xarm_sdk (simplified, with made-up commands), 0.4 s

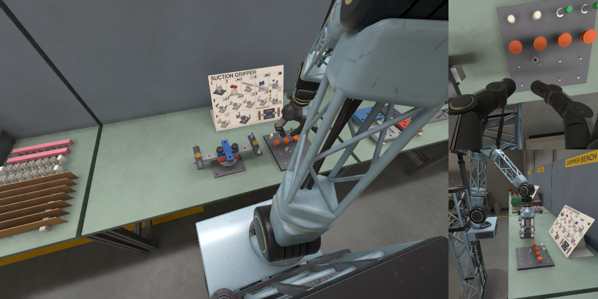R 424 -249 166, -1 -4 -100, -21 -98 4, 21, tips 0 -23 176, 30 125 157, 0 21 178, -30 124 157. Base. Head -17 54. Camera 10 182 755, 56 -17 -81, -29 -96 0
arm.set_servo_cartesian([423.9, -249.0, 165.6, 177.7, 0.0, -12.3])
arm.set_gripper_position(120)
arm.move_thumb(0.0, -23.3, 176.0)
arm.move_index(30.3, 124.6, 157.2)
arm.move_middle(0.0, 21.5, 178.0)
arm.move_ring(-30.3, 124.4, 157.0)
base.move(0.0, 0.0, 0.0)
head.move(-16.9, 53.9)

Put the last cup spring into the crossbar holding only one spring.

arm.set_servo_cartesian([425.8, -284.7, 99.6, 177.2, -0.2, -11.7])
arm.set_gripper_position(121)
arm.move_thumb(0.0, -23.5, 175.9)
arm.move_index(30.3, 123.6, 158.0)
arm.move_ring(-30.3, 125.0, 156.8)
base.move(-0.1, 0.0, 0.0)
